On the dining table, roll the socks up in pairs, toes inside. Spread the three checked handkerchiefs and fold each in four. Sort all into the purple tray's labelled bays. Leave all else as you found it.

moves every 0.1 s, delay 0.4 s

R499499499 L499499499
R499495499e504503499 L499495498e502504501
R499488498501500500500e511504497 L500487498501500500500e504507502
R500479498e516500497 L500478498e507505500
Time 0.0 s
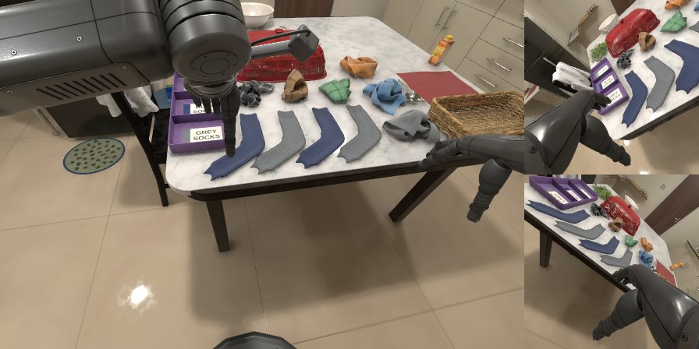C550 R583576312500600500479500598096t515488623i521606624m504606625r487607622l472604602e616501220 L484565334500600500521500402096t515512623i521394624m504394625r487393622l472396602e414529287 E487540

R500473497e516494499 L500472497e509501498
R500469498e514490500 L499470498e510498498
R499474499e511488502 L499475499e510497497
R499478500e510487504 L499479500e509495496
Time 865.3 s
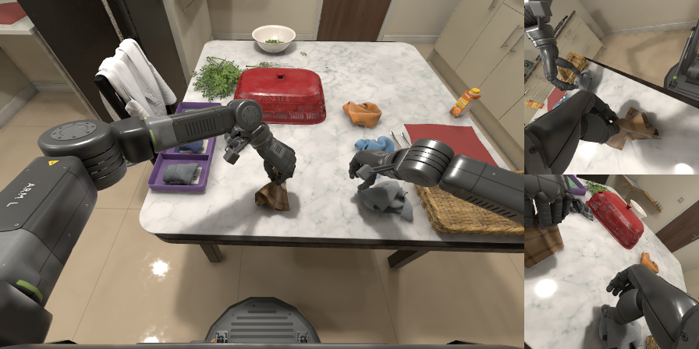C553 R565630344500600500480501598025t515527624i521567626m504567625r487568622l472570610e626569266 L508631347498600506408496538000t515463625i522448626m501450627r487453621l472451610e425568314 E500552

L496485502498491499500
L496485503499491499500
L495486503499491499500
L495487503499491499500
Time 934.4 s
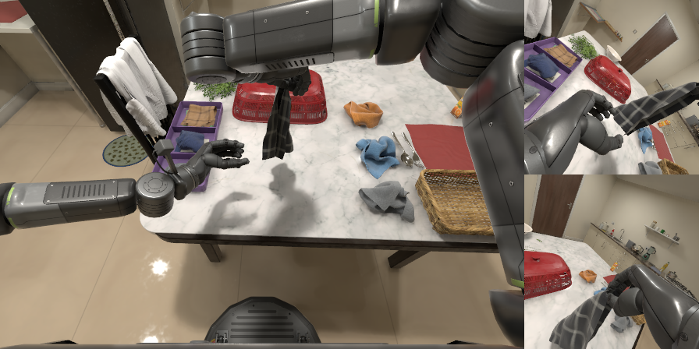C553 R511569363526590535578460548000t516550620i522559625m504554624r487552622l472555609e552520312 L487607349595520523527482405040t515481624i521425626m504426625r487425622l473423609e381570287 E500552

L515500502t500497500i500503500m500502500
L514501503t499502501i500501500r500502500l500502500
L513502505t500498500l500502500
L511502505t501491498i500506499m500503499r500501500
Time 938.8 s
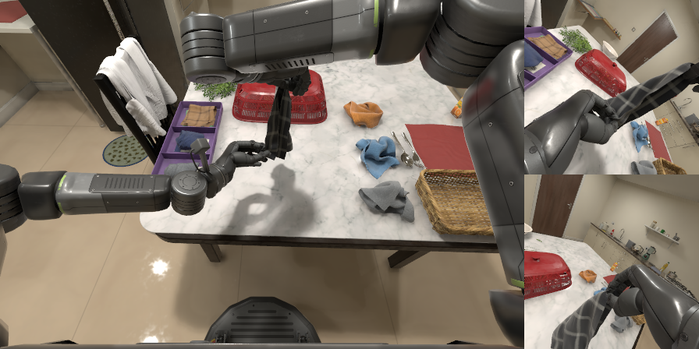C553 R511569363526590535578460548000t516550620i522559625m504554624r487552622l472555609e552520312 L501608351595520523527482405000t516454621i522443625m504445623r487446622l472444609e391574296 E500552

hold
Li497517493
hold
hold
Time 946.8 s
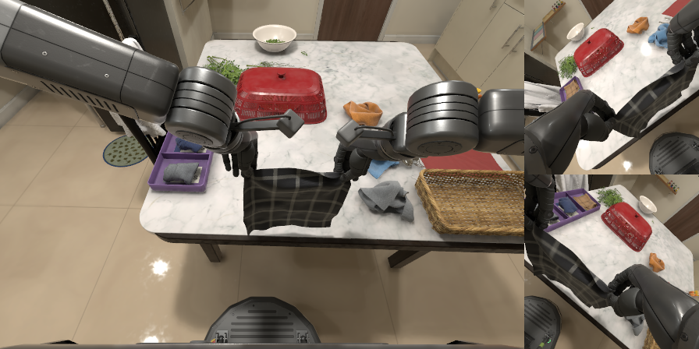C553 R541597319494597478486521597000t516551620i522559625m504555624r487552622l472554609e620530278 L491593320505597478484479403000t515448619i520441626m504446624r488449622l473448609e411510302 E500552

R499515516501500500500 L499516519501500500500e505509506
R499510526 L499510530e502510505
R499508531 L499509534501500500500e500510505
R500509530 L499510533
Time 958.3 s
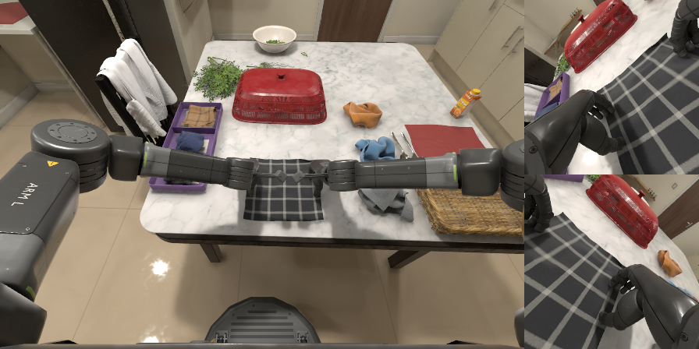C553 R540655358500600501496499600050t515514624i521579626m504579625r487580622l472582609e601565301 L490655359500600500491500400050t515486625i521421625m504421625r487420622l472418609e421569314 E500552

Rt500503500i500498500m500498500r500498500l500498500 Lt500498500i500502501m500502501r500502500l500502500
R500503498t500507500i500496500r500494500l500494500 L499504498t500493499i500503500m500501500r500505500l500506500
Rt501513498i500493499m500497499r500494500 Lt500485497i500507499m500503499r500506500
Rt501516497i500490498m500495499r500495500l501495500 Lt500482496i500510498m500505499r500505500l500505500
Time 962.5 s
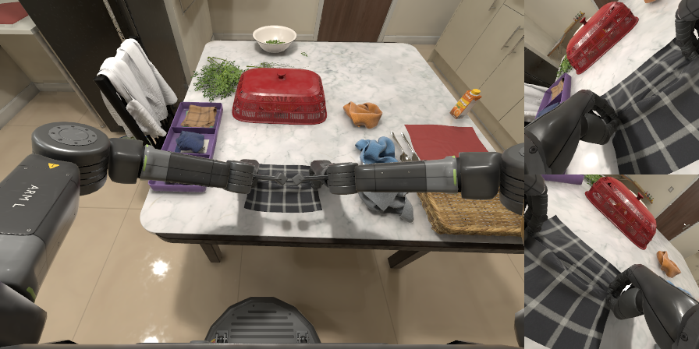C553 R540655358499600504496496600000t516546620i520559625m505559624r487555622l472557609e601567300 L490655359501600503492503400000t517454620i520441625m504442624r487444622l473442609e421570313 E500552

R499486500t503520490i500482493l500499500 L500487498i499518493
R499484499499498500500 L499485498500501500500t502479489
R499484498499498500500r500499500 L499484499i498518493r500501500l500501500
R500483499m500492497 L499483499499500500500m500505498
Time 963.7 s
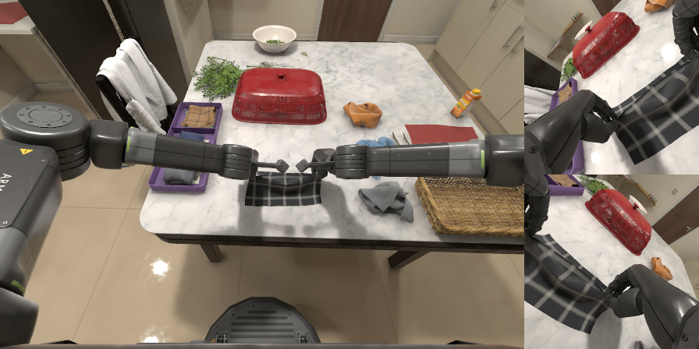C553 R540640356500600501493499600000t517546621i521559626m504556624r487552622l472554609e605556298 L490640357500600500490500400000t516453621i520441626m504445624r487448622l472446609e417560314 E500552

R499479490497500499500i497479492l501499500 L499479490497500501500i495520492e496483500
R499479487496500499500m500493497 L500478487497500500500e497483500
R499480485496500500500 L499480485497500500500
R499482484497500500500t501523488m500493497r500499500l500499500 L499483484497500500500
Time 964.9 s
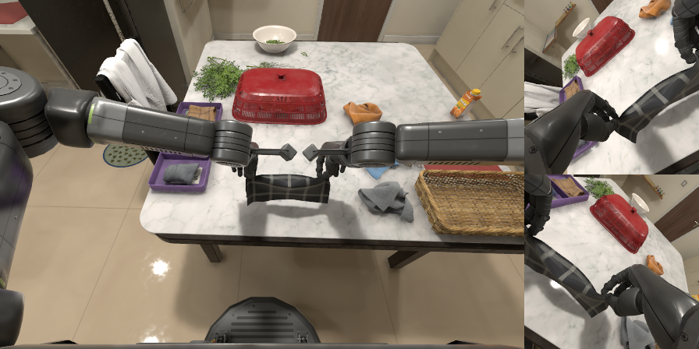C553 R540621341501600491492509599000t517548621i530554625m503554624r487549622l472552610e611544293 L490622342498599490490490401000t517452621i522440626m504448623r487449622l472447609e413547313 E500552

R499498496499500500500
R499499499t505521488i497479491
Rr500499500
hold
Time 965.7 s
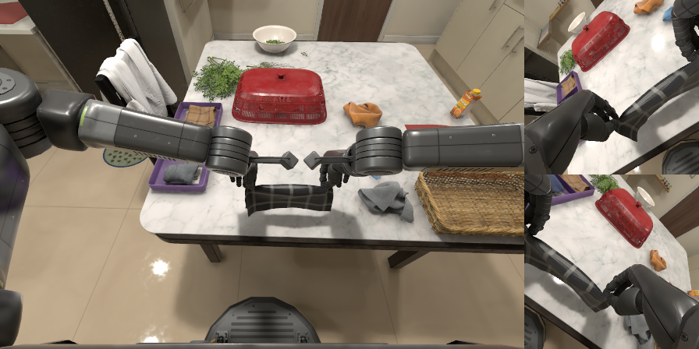C553 R540621334501599486492514599000t514550621i526556626m503557626r487549622l472551610e613544291 L490621334498599486491485402000t517452621i522440626m504448623r487449622l472447609e411547313 E500552

hold
hold
hold
hold
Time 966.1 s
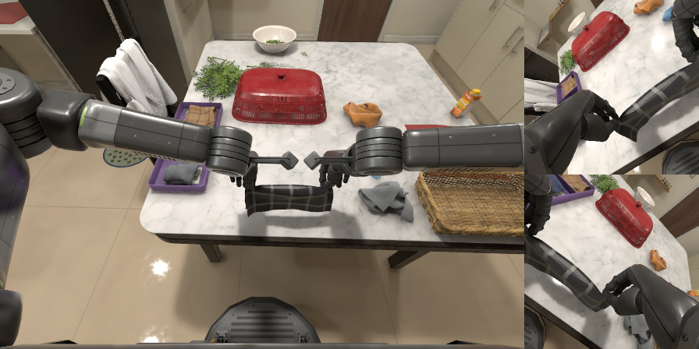C553 R540621333501599486492514599000t515550621i526555626m504557626r487548622l472551610e613544291 L490621334498599486491485402000t517452621i522440626m504448623r487449622l472447609e411547313 E500552

hold
hold
hold
R498499490498499500500 L499499490497502500500
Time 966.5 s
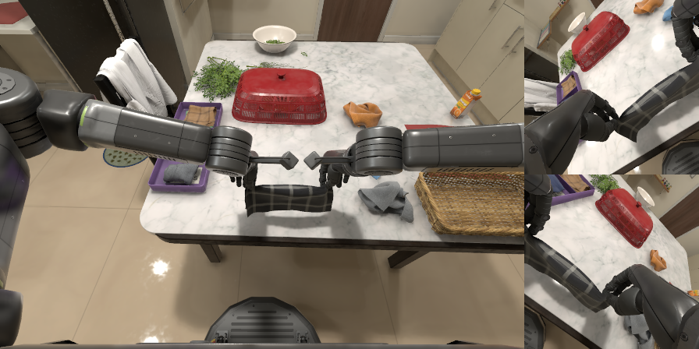C553 R540621334501599486492514599000t515550621i526555626m504557626r487548622l472551610e613544291 L490621334498599486491485402000t517452621i522440626m504448623r487449622l472447609e411547313 E500552

R498500481495497500500e501495499 L498500481494503501500e497497499
R498501476493496499500e502495498 L498500476493504501500e497497499
R499502475493497499500e502498497 L499501476493504501500e500497500
R499505475492498499500 L499504476493502501500
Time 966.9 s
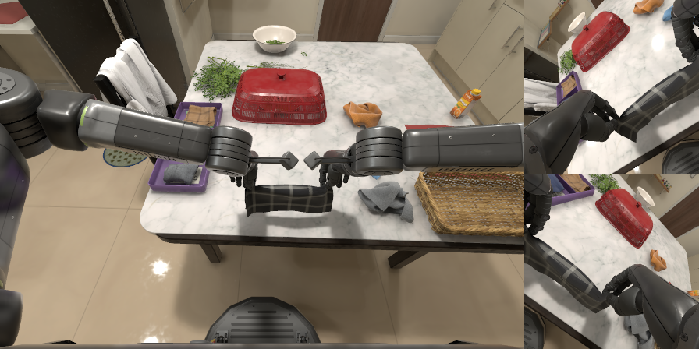C553 R540621333501599485492515599000t515550621i526555626m504557626r487548622l472551610e613544291 L490621334498599485490485402000t517452621i522440626m504448623r487449622l472447609e411547313 E500552

R499508475492499499500 L499507475492501501500
R499510477491500499500 L499510476491500501500
R499511478492500499500 L500512478492500501500
R499511480494500499500 L500512480494500501500
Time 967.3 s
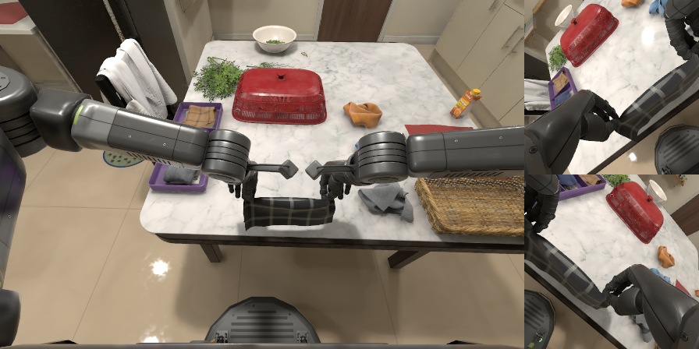C553 R540621324503597476488524596000t515550621i526555626m504557626r487548622l472551610e614543291 L489621324496597476486476404000t517452621i522440626m504448623r487449622l472447609e411546313 E500552

R499511482 L499511482
R499511485 L499511486499500500500
R499512489499500500500 L499512489499500500500
R499517494e496507504 L499516493
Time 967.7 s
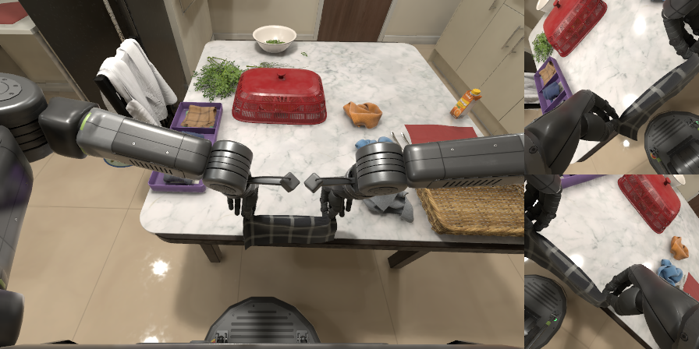C553 R540626314504594465488535593000t515550621i526555626m504557626r487548622l472551610e614545291 L489626315494594465486465408000t517452621i522440626m504448623r487449622l472447609e411549313 E500552

R499520499 L499520498
R500517505 L499518505
R500511511 L500512512e502503501
R500507519 L500507519
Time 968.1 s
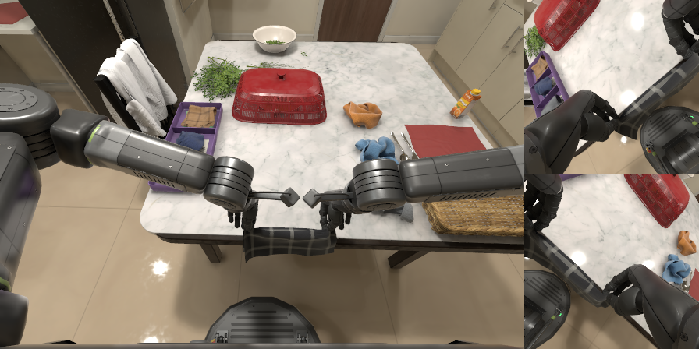C553 R539632309504593463488537592000t515550621i526555626m504557626r487548622l472551610e613549292 L489632309494593463486462409000t517452621i522440626m504448623r487449622l472447609e412554313 E500552

R499506526 L499505526
R499505530 L499505529
R500505529 L499506529
R500505527e489500509 L500506527
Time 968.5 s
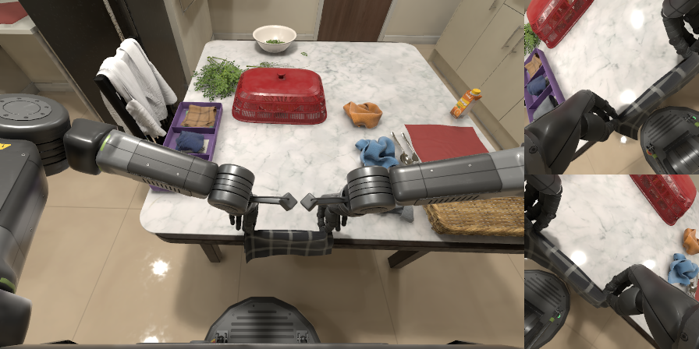C553 R540638312504593463488537592000t515550621i526555626m504557626r487548622l472551610e612551293 L489638312494592462486462409000t517452621i522440626m504448623r487449622l472447609e413557313 E500552

R500505525e489500509 L500506525
R499505524e489500509 L500506524
R500507523 L499506524
R500507523 L499506523
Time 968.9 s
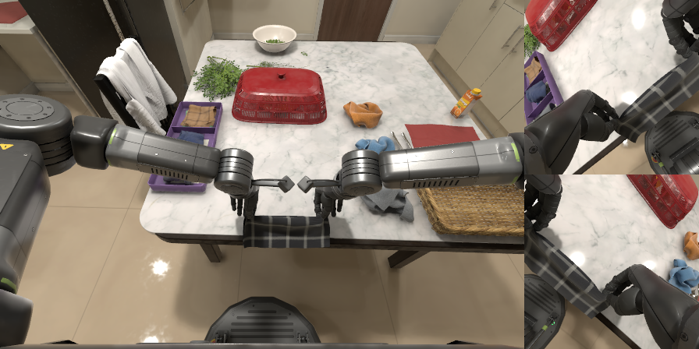C553 R540640324504593463488538592000t515550621i526555626m504557626r487548622l472551610e609552296 L489640324494592462486462409000t517452621i522440626m504448623r487449622l472447609e414557313 E500552

R500506523 L500507522
R499506523 L500507523e508504502
R500506523 L500506523e508502502
R499506524 L499506524e509503502
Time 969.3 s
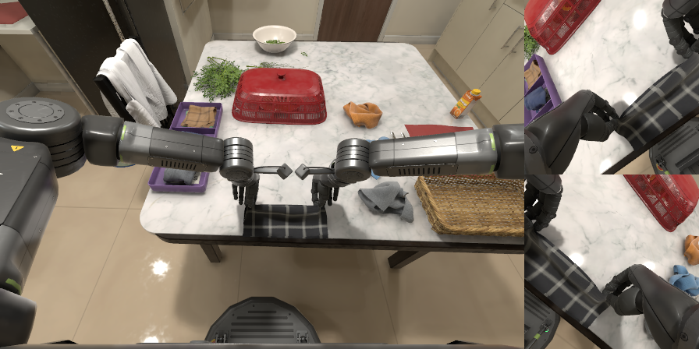C553 R540644334505593463488537592000t515550621i526555626m504557626r487548622l472551610e605552299 L489644335494592462486462409000t517452621i522440626m504448623r487449622l472447609e416559314 E500552

R500506525 L499506525e510505502
R499506524 L500506525e512506502
R500505524 L500506524
R500505523 L500505522
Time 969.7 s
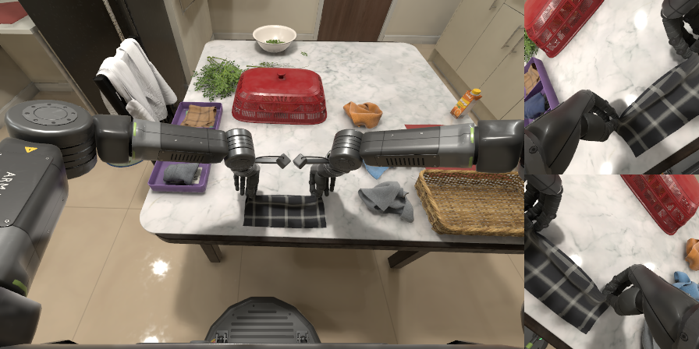C553 R540647345504593463488537592000t515550621i526555626m504557626r487548622l472551610e599555303 L489647346494592462486462409000t517452621i522440626m504448623r487449622l472447609e420561315 E500552

R500505521 L499505520
R500504518 L499505518
R499504515 L500505516
R500504513 L500504513
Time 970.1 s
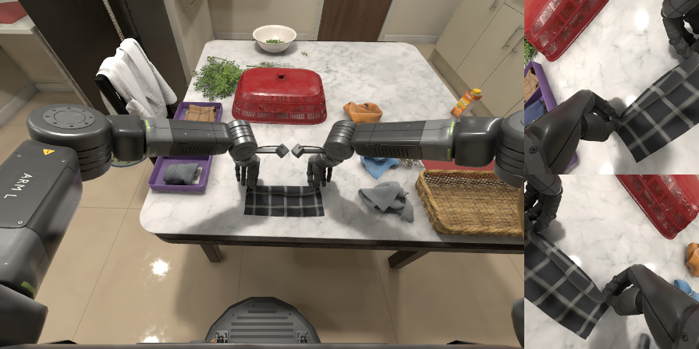C553 R540649354504593463488537592000t515550621i526555626m504557626r487548622l472551610e595557305 L489650355494592462486462409000t517452621i522440626m504448623r487449622l472447609e424563315 E500552

R499503510 L500503510
R500501506 L499501506501500500500
hold
hold
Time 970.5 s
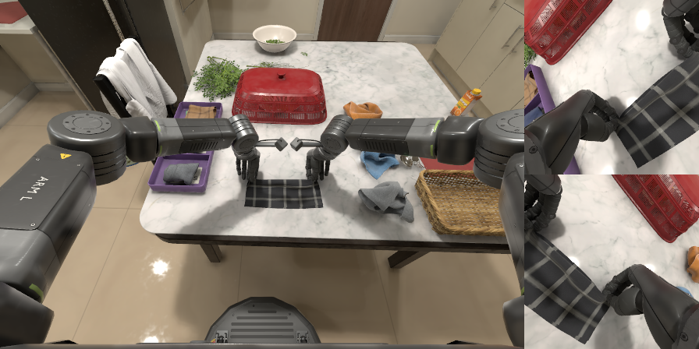C553 R540652362504593463488537592000t515550621i526555626m504557626r487548622l472551610e590560308 L490652363494592462486462409000t517452621i522440626m504448623r487449622l472447609e430567315 E500552

hold
hold
Rt503518490i493483492m500489495r500501500 Lt502481490i498520492m501503499
R499498500501499499500t502507497i494490496m500493497r500504500l500503500 L499499500501500500500t500493496i498513495m501500500r500497500l500497500
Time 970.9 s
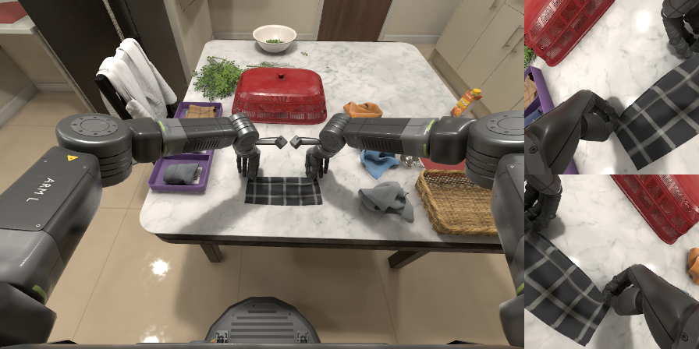C553 R540653364504593463488537592000t515550621i526555626m504557626r487548622l472551610e589561308 L490653365494593463486462408000t517452621i522440626m504448623r487449622l472447609e431567315 E500552

R499498501t501490502i497500498m501500498r500507500l499509500 L499499501t498508502i498503498m500495502r500492500l500494500
R499498502501499500500t502487504i499500499m502499499r500508500l500508500 L499499501502501499500t497512503i498502499m500494502r500493500l500494500
R500499502501500500500t503480504i498505499m502504499r500510500l500509500 L499499501t497518503i499498499m500489502r500492500l501493500
R500498502502500500500t502487503i499504500m500502500r500505500l501504500e499497501 L499498502t498511502i499498500m500495501r500497500l500496500
R500498503502499500500t501491500i500507500m500507500r500507500l500507500 L499498503501500500500t500508500i500494500m500494500r500494500l500493500
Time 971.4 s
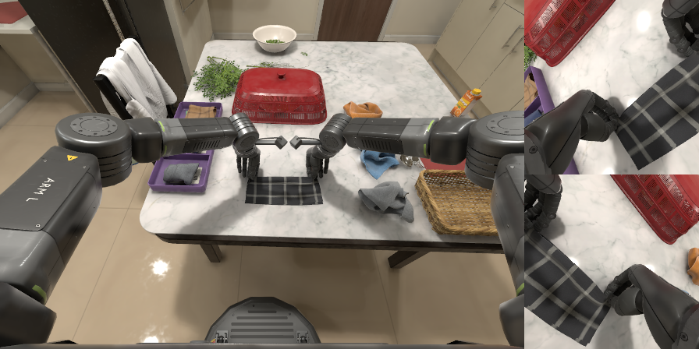C553 R540653364505593464488537592000t513550621i522556626m502557626r487551621l472552609e589561308 L490653365494593464486463408000t517452621i523440626m504448623r487447621l472445609e431567315 E500552

R500496504t500499500i500502500m500502500r500502500l500503500 L500497503502501500500t501502500i500497500m500498500r500497500l500496500
R500493504503500500500t499498499i500504500m500505500r500505500l500505500 L500492504504504499500t501504500i500494500m500495500r500494500l500493500
R501488505506500501500i500502500m500502500r500503500l500502500 L499487505506507499500t500502500i500497500m500498500r500497500l500497500
R501482505508500501500t500498500i500503500m500503500r500504500l500503500 L498482505507508498500t500506500i500494500m500494500r500494500l500494500e490487501
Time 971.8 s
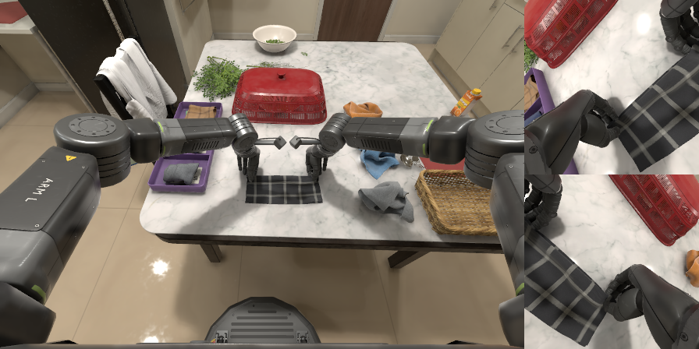C553 R540652366505594465487535593014t515531625i521560625m504560625r487560621l473562610e588560309 L489653366494593465485464408015t514469625i521440625m504438625r487439621l473438609e430567315 E500552

R502479503508500501500r500502500 L499480504507509498500t500502500i500498500m500498500r500498500l500498500
R504480500507499501500t500499500 L500482502506511498500t500506500i500494500m500494500r500494500l500494500
R507482496507498501500t500499500i500501500m500501500l500501500 L501485499505514498500t500502500i500498500m500498500r500498500l500498500
R510482492507498501500 L503487498504516498500t500507500i500494500m500493500r500493500l500494500
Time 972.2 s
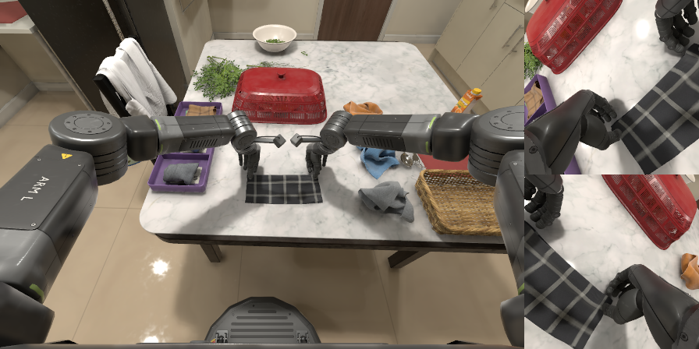C553 R541650368505595470486531594020t515529624i521564625m504565625r487565621l472567610e589559308 L489650368493595470480469407023t515472624i521434625m504434625r487434621l472431609e429566315 E500552

R513482489507498502500t500499500i500501500r500501500 L504487497504516498500t500502500i500498500m500498500r500498500l500498500
R516483485507498502500 L505488496504516497500t500507500i500493500m500494500r500494500l500494500
R519483482507498502500m500501500l500501500e527490479 L506489495504516497500t500502500i500498500m500498500r500498500l500498500
R522484478507498501500 L507491493503516498500t500507500i500493500m500493500r500493500l500494500
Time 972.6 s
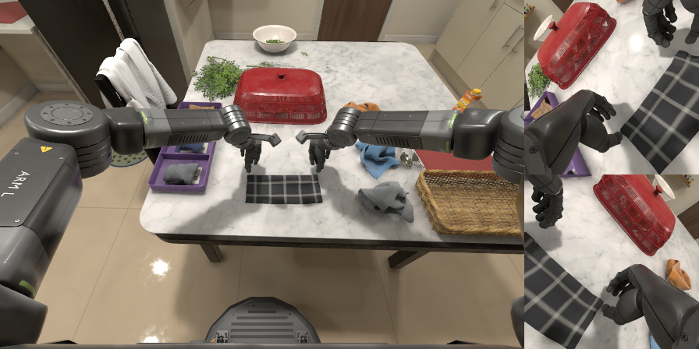C553 R542643369504598480485520597024t515527624i521566625m504566625r487567621l472569610e595555305 L490644370492598480464478409033t515477624i521429625m504429625r487428622l472426609e424561315 E500552

R522484477507499501500 L508492493503514498500m500495500r500495500l500495500
R515490483 L505495495502509499500i500496500
hold
hold
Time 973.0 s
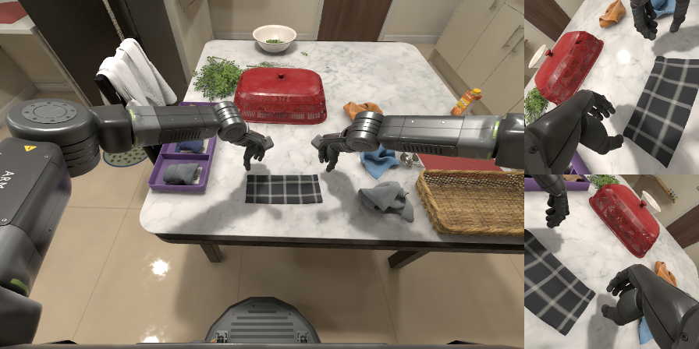C553 R550635363502600492481509598025t515527624i521567625m504567625r487568622l472569610e610550295 L492639369491599488441485420044t515483624i521423625m504423625r487423622l472421609e420560314 E500552

hold
hold
L507500495501507499500t500501500i500499500m500499500r500499500l500499500
L514501492502515498500t500502500r500498500
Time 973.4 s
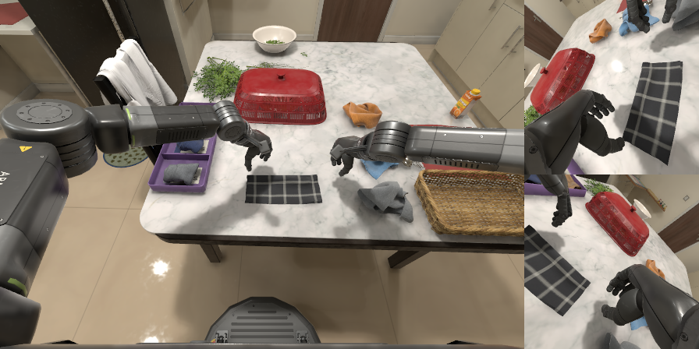C553 R555632358501600497481503598026t515527624i521567625m504568625r487568622l472570610e614550290 L494637368491599491433487427053t515487624i521419625m504419625r487418622l472416609e419560315 E500552

L518503491502518497500i500499500m500499500l500499500e507506501
L517504492501518497500t500502500i500498500m500498500l500499500
L516504491501518498500m500499500r500499500
L515505491501519498500t500502500m500498500r500499500l500498500
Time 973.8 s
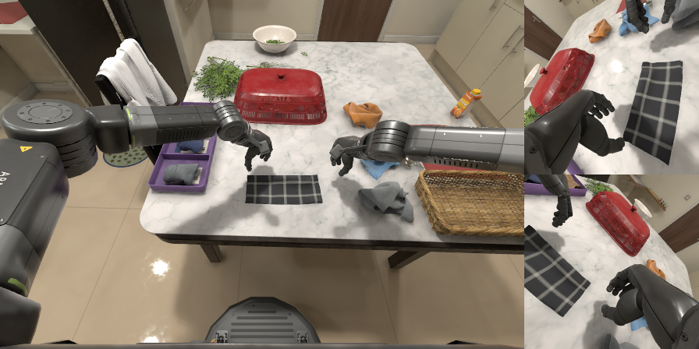C553 R555632358501600496481504598026t515527624i521567625m504568625r487568622l472570610e615550290 L496638367491599492428488431054t515488624i521418625m504418625r487418622l472415609e420561314 E500552

L514505491502518497500i500499500m500499500r500499500
L513506492502518497500
L512507492501516498500
L512508491501514498500
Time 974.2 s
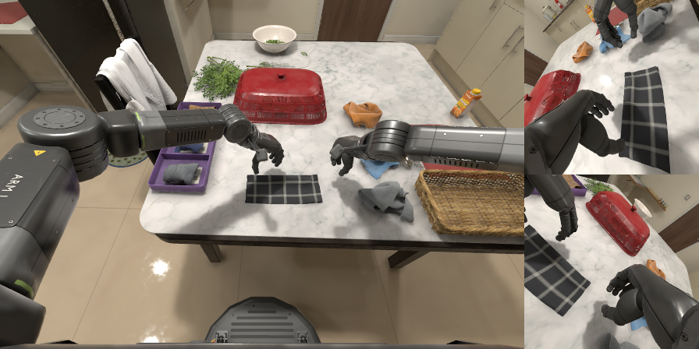C553 R555632358501600496481504598026t515527624i521567625m504568625r487568622l472570610e614550290 L503640364493600496412492452058t515490624i521416625m504417625r487416622l472414609e423565315 E500552

L512509491501513498500
L511510492500513499500
L509511493500513499500
L507510494501512498500
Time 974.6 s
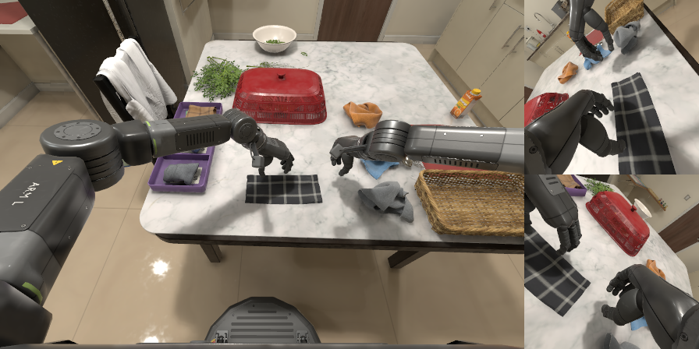C553 R555632358501600496481504598026t515527624i521567625m504568625r487568622l472570610e614550290 L509643361496600499403496475060t515491624i521416625m504416625r487416622l472413609e427571314 E500552

L504509495501508498500
L501508497500504499500
L500508498500502500500
L500507499500502500500
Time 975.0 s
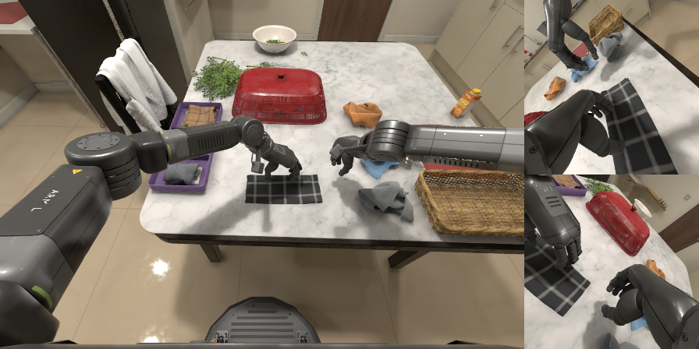C553 R555632358501600496481504598026t515527624i521567625m504568625r487568622l472570610e614550290 L513648358498600500400498493060t515491624i521416625m504416625r487416622l472413609e432577313 E500552

L500507499
L499507499500501500500e505502500
hold
hold
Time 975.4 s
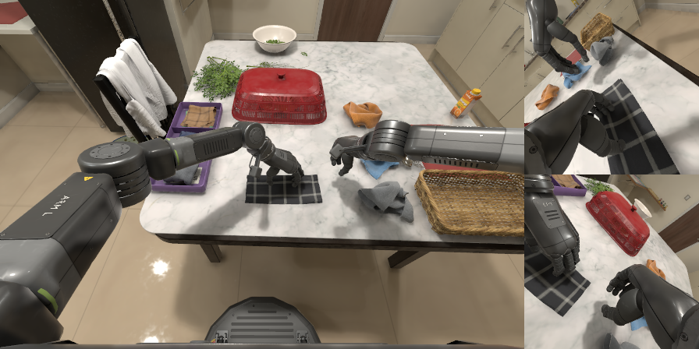C553 R555632358501600496481504598026t515527624i521567625m504568625r487568622l472570610e614550290 L515651357499600500400499500060t515491624i521416625m504416625r487416622l472413609e435580312 E500552

hold
hold
L499500499
L500502499
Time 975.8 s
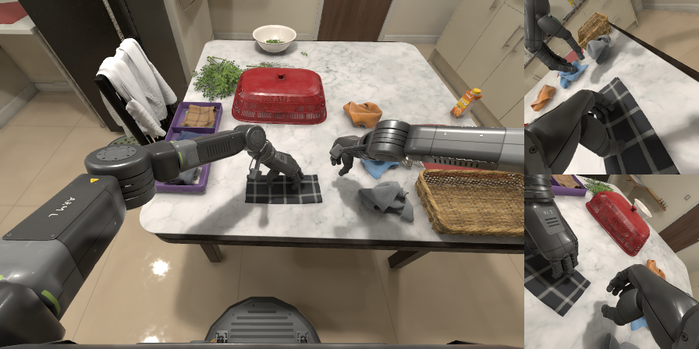C553 R555632358501600496481504598026t515527624i521567625m504568625r487568622l472570610e614550290 L515654357499600500400499501060t515491624i521416625m504416625r487416622l472413609e436580312 E500552

L500503499
L499503499
L499503498
L499504499
hold
